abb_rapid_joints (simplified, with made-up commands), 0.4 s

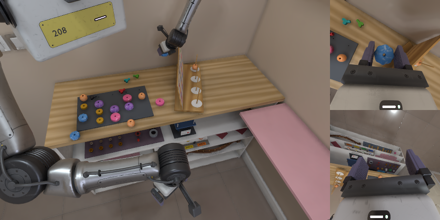R joints 43 14 -63 82 44 -93 55, 506 -43 1081, 0 0 -100, 0 -100 0, 94. L joints -17 90 -74 123 52 -55 41, -78 475 1070, -66 10 -75, 16 99 0, 49. Torso joints 662. Base. Camera 630 -195 1679, -46 45 -76, 69 73 1
T_ROB_R: MoveAbsJ [43.0,14.1,-62.9,82.1,43.6,-93.0,55.3], v10, fine, tool0;
T_ROB_R: g_MoveTo 94.0;
T_ROB_L: MoveAbsJ [-17.1,89.9,-73.6,123.0,52.4,-54.9,41.2], v10, fine, tool0;
T_ROB_L: g_MoveTo 48.5;
Set_torso [662.4];
Set_base [0.0,0.0,0.0];

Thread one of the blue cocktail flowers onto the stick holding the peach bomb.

T_ROB_R: MoveAbsJ [43.1,14.1,-62.9,82.1,43.6,-93.1,55.3], v10, fine, tool0;
T_ROB_L: MoveAbsJ [-15.5,98.3,-71.0,108.3,79.3,-46.3,14.1], v300, fine, tool0;
T_ROB_L: g_MoveTo 44.7;
Set_base [-0.1,-0.1,0.0];
